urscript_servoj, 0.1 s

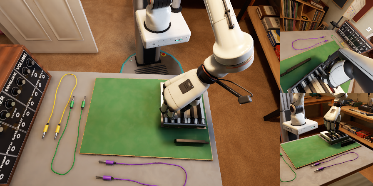R joints -2 27 84 -58 83 72, 687 -80 957, -3 9 -100, 14 -99 -10, 18, tips 21 48 177, 34 87 179, 9 87 178, -14 57 94, -30 56 84. Torso joints 455. Camera 894 -259 1545, -47 7 -88, 20 98 -3
servoj([-0.0413, 0.4775, 1.4594, -1.0053, 1.4505, 1.2590])
rq_move(222)
set_thumb([0.021, 0.048, 0.177])
set_index([0.034, 0.087, 0.179])
set_middle([0.009, 0.087, 0.178])
set_ring([-0.014, 0.057, 0.094])
set_little([-0.030, 0.056, 0.084])
set_torso([0.455])

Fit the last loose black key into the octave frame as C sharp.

servoj([-0.0431, 0.4557, 1.4997, -0.9755, 1.2408, 1.1512])
rq_move(224)
set_index([0.034, 0.085, 0.178])
set_middle([0.009, 0.086, 0.178])
set_ring([-0.014, 0.057, 0.093])
